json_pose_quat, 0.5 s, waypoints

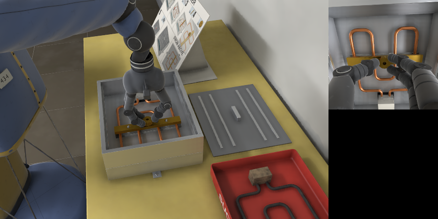R 643 -167 923, 0 0 -100, -98 -19 0, 17, tips 0 -20 175, 15 19 178, -15 20 177. Camera 795 -886 1580, -11 75 -65, 99 10 -5
{"arm": {"position": [0.643, -0.167, 0.923], "rotation": [0.001, -0.771, 0.637, 0.000], "gripper": 0.017, "thumb": [0.000, -0.020, 0.175], "index": [0.015, 0.019, 0.178], "middle": [-0.015, 0.020, 0.177]}}

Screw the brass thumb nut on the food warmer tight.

{"arm": {"position": [0.643, -0.169, 0.923], "rotation": [0.000, -0.389, 0.921, 0.001], "gripper": 0.003, "thumb": [0.000, 0.002, 0.165], "index": [0.015, 0.000, 0.170], "middle": [-0.015, 0.002, 0.170]}}
